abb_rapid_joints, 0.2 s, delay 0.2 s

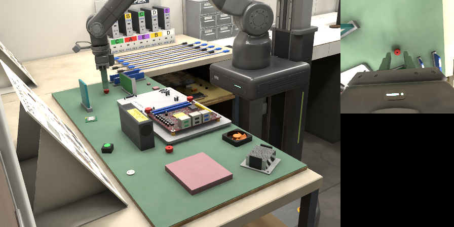R joints 20 55 77 0 49 0, 566 -251 52, 0 0 -100, -34 -94 0, 36. Torso joints 483. Base. Camera 966 997 483, -43 -80 -41, -87 50 -6
MoveAbsJ [19.7,54.8,76.6,0.0,48.5,0.0], vmax, fine, tool0;
g_MoveTo 35.5;
Set_torso [482.5];
Set_base [0.0,0.0,0.0];

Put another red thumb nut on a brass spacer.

MoveAbsJ [19.7,56.2,76.6,0.0,47.1,0.1], vmax, fine, tool0;
Set_base [0.0,0.1,0.0];
